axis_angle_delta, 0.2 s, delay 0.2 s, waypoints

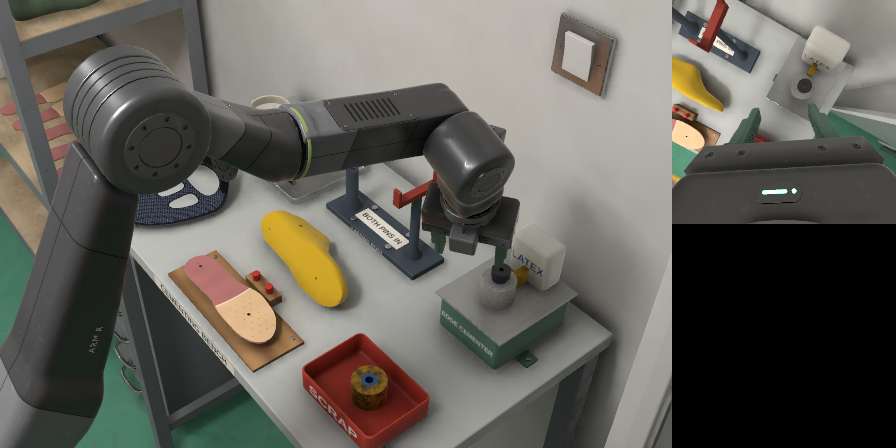R 583 -351 192, 37 3 -93, 8 -100 0, 68. Base. Camera -232 -529 953, 69 31 -66, 41 -91 -1

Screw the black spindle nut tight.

position: -3.6 2.6 2.2; rotation: 0.05 -0.95 -0.31 17.1; gripper: 8.2
base: 0.0 0.0 -0.1
